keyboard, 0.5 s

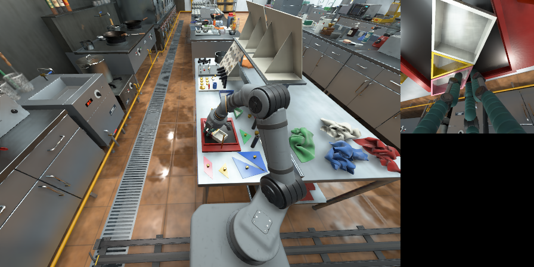R 45 646 587, -27 93 26, 25 33 -91, 21. Base. Camera 1512, 0 75 66, 100 0 0

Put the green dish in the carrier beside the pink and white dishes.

> d6 r20 s6 z2
